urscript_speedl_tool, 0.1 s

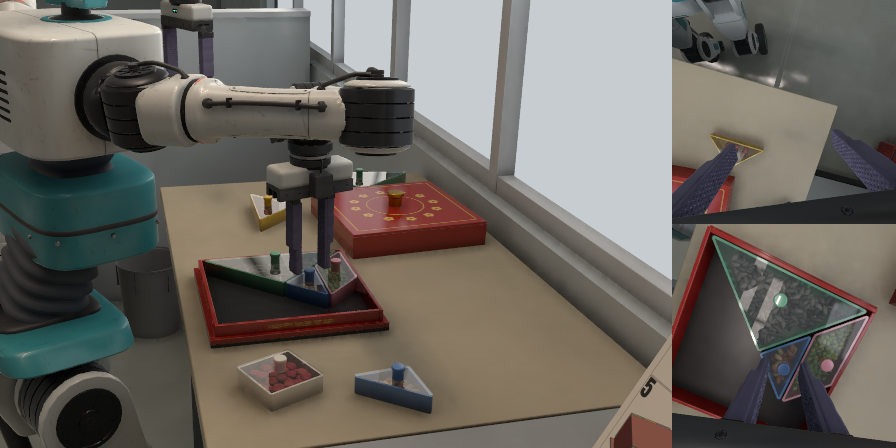R -34 527 1252, 0 100 0, 86 0 51, 40. L -292 338 1712, 0 100 0, -62 0 78, 128. Base. Camera 593, 1 35 94, 100 -2 0

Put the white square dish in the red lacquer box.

speedl(in_tool([0.046, 0.064, -0.151, 0.00, 0.00, 0.00]), a=5) # right
rq_move(176) # right
speedl(in_tool([0.000, 0.000, 0.000, 0.00, 0.00, 0.00]), a=5) # left
rq_move(0) # left
set_base([0.000, 0.000, 0.00])
